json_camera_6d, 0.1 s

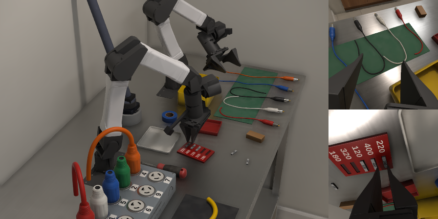R 90 106 1894, 12 73 67, -83 -30 48, 16. L 269 -169 2181, 50 84 -22, -81 37 -45, 75. Camera 1111, 1 -85 -52
{"right": {"position": [0.090, 0.106, 1.894], "rotation": [-0.551, 0.611, -0.568, -0.826, -0.301, 0.477], "gripper": 0.016}, "left": {"position": [0.269, -0.169, 2.181], "rotation": [0.298, -0.405, -0.864, -0.814, 0.365, -0.452], "gripper": 0.075}}

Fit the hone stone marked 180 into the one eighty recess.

{"right": {"position": [0.088, 0.108, 1.896], "rotation": [-0.553, 0.600, -0.579, -0.826, -0.300, 0.478], "gripper": 0.016}, "left": {"position": [0.269, -0.169, 2.181], "rotation": [0.298, -0.405, -0.864, -0.814, 0.365, -0.452], "gripper": 0.075}}
